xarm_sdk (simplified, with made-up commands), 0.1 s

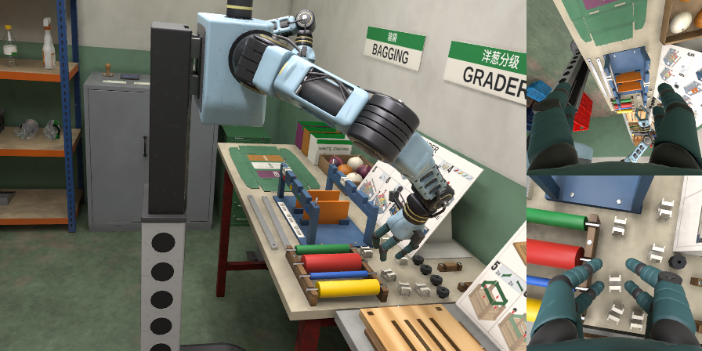R 436 -216 72, -8 42 -90, 98 18 -1, 30, tips 19 -23 131, 19 23 131, -19 23 131, -19 -23 131. L 334 369 360, -8 -38 -92, 98 -21 0, 112, tips 19 66 131, 19 -66 131, -19 -66 131, -19 66 131. Base. Camera -126 -1148 620, 22 91 -35, 98 -20 10
right.set_servo_cartesian([435.8, -216.5, 72.2, -179.6, -25.2, 100.5])
right.set_gripper_position(226)
right.move_thumb(18.7, -23.0, 131.0)
right.move_index(18.6, 22.9, 130.9)
right.move_middle(-18.6, 22.8, 131.4)
right.move_ring(-18.6, -22.7, 130.8)
left.set_servo_cartesian([334.4, 368.5, 360.2, 179.9, 23.1, 78.0])
left.set_gripper_position(850)
left.move_thumb(18.6, 66.1, 131.0)
left.move_index(18.6, -66.1, 131.0)
left.move_middle(-18.6, -66.1, 131.0)
left.move_ring(-18.6, 66.1, 131.0)
base.move(0.0, 0.0, 0.0)

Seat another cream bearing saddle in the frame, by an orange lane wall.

right.set_servo_cartesian([437.4, -221.2, 52.8, -179.9, -24.7, 100.5])
right.move_thumb(18.7, -23.5, 130.9)
right.move_index(18.6, 22.2, 130.8)
right.move_middle(-18.6, 22.5, 131.2)
right.move_ring(-18.6, -22.2, 130.6)
left.set_servo_cartesian([334.1, 368.8, 360.2, 179.8, 23.1, 78.0])
base.move(-0.1, 0.0, 0.0)
